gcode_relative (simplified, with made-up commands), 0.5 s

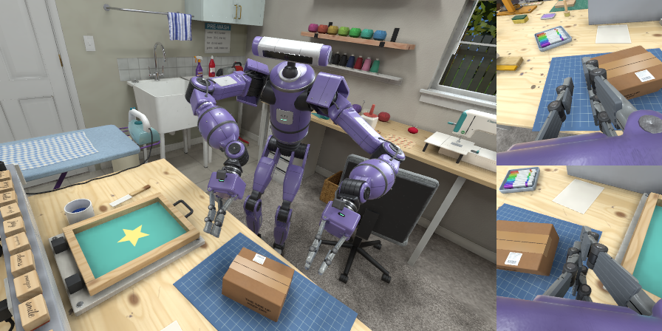R 842 28 98, 79 12 -61, -3 -97 -23, 0. L 824 320 102, 87 -20 -45, -19 -98 8, 22. Camera 1321 286 627, -82 -30 -50, -39 92 9

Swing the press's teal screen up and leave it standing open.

T1 G91 G1 X-31.3 Y-34.2 Z-5.7 A-18.0 B3.0 C8.0 S15.5
T2 G91 G1 X-31.4 Y11.5 Z14.5 A0.6 B2.0 C0.0 S56.3
